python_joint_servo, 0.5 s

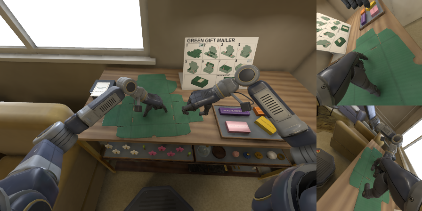R joints 62 66 -71 98 106 -86 -56, 419 -173 114, 1 13 -99, 1 99 13, 28, tips 16 17 107, 16 77 107, 6 44 74, -10 41 66, -21 39 60. L joints 23 60 -71 76 76 -68 -36, 514 -11 12, 0 0 -100, -19 98 0, 75, tips 15 14 122, 16 -107 123, 6 -44 75, -10 -40 66, -21 -39 60. Torso joints 480. Base. Head -3 50. Camera 109 -4 557, 64 -3 -77, -5 -100 0
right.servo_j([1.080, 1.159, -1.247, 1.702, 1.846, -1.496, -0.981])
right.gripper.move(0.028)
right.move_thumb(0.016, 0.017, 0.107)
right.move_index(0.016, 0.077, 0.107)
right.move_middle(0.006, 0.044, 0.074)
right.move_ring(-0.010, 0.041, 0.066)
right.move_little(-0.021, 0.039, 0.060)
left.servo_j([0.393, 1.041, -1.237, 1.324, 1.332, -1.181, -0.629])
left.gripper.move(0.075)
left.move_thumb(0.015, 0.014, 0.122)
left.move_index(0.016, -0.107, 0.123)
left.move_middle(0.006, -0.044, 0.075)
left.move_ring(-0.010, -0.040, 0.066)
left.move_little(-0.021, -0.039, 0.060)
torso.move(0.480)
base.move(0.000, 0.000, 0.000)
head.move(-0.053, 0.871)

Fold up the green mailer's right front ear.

right.servo_j([1.079, 1.160, -1.246, 1.699, 1.848, -1.497, -0.982])
right.move_little(-0.022, 0.039, 0.059)
left.servo_j([0.389, 1.030, -1.244, 1.314, 1.330, -1.174, -0.635])
left.gripper.move(0.056)
left.move_thumb(0.018, -0.002, 0.126)
left.move_index(0.017, -0.091, 0.127)
left.move_little(-0.022, -0.040, 0.060)
